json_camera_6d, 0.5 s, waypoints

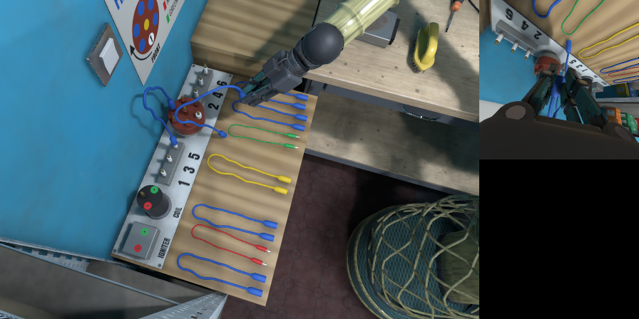R 29 -169 873, -66 36 66, 16 92 -35, 16. Camera 953, 2 -36 -93
{"arm": {"position": [0.029, -0.169, 0.873], "rotation": [0.735, 0.129, 0.666, 0.157, 0.923, -0.352], "gripper": 0.016}}

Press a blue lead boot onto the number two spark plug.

{"arm": {"position": [-0.004, -0.212, 0.938], "rotation": [0.594, 0.153, 0.790, 0.237, 0.905, -0.353], "gripper": 0.000}}
